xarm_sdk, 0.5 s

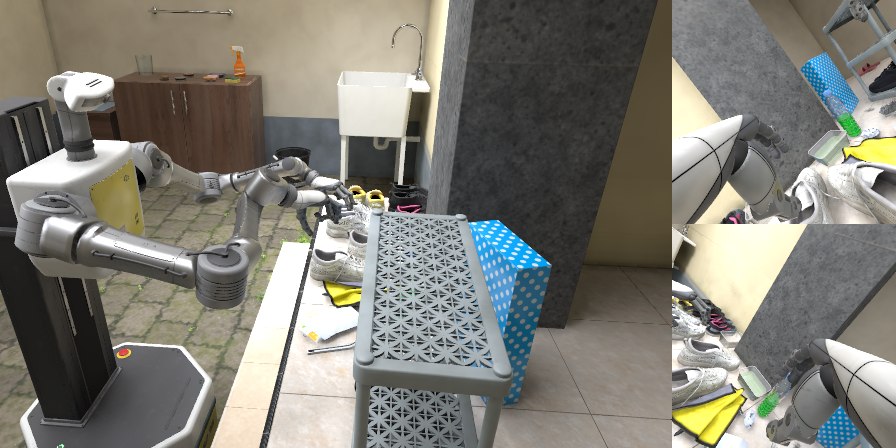R 628 160 347, 27 20 -94, 84 44 33, 64, tips 12 11 134, 26 91 136, 7 91 135, -11 43 71. L 661 546 219, 48 -21 -85, -79 33 -52, 65, tips 12 -11 134, 26 -91 135, 6 -92 135, -11 -43 71. Camera 750 -1083 972, -6 89 -45, 100 7 2
right.set_servo_cartesian([628.4, 159.8, 347.2, 160.6, -2.7, 118.5])
right.set_gripper_position(528)
right.move_thumb(12.1, 10.8, 133.9)
right.move_index(25.6, 91.4, 135.6)
right.move_middle(6.7, 91.4, 135.4)
right.move_ring(-11.1, 43.5, 71.5)
left.set_servo_cartesian([661.3, 546.2, 218.7, -148.6, -0.7, -113.0])
left.set_gripper_position(529)
left.move_thumb(12.1, -10.7, 133.9)
left.move_index(25.6, -91.3, 135.4)
left.move_middle(6.4, -91.5, 135.0)
left.move_ring(-11.1, -43.4, 71.1)

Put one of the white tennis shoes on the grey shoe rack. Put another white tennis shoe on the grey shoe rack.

right.set_servo_cartesian([611.3, 257.4, 278.8, 153.5, -2.1, 129.2])
right.set_gripper_position(535)
right.move_thumb(11.9, 10.6, 133.9)
right.move_index(25.6, 91.7, 135.6)
right.move_middle(6.9, 91.3, 135.4)
right.move_ring(-10.7, 43.5, 71.5)
left.set_servo_cartesian([702.0, 585.7, 151.0, -147.9, -0.2, -113.3])
left.set_gripper_position(531)
left.move_thumb(11.9, -10.5, 133.8)
left.move_index(25.6, -90.9, 135.4)
left.move_middle(6.3, -91.1, 135.2)
left.move_ring(-11.1, -42.8, 71.1)
